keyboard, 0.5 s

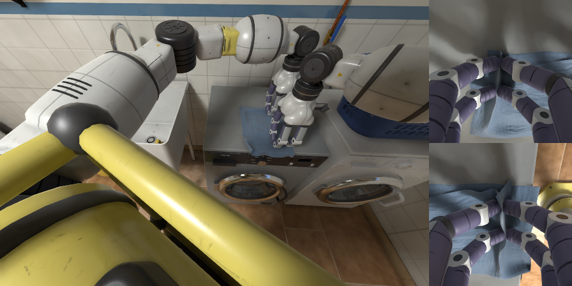R 312 518 442, 1 100 0, -4 0 -100, 0, tips 29 -11 232, 29 14 231, -29 21 232, -29 -3 232. L 338 520 649, 0 100 0, -4 0 -100, 0, tips 29 12 234, 29 -13 234, -29 -20 232, -29 5 232. Camera 1395, 0 78 63, 100 0 0

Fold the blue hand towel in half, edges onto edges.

R> s5 z34 thumb 0 -44 11 index 0 49 16 middle 0 45 14 ring 0 -61 18 L> d1 w4 z27 thumb 0 45 11 index 0 -56 18 middle 0 -45 15 ring 0 58 18
